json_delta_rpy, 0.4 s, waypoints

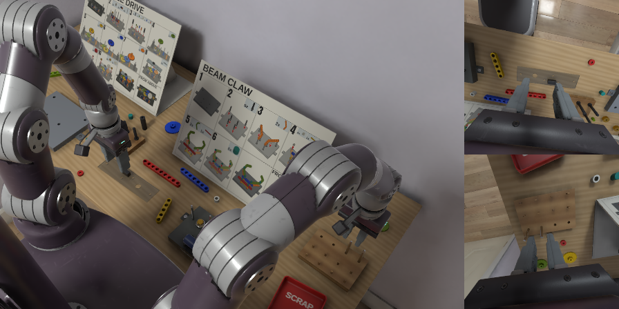R 504 -277 108, -1 0 -100, 0 100 0, 22. L 289 298 132, -1 0 -100, 0 100 0, 45. Base. Camera -68 -377 1029, 49 40 -78, 64 -77 0

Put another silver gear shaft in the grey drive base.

{"right": {"position": {"x": 0.7, "y": 0.7, "z": -40.5}, "rotation": {"roll": -0.4, "pitch": -0.4, "yaw": 0.0}}, "left": {"position": {"x": -0.4, "y": 0.5, "z": -0.1}, "rotation": {"roll": -0.1, "pitch": 0.1, "yaw": 0.0}}}
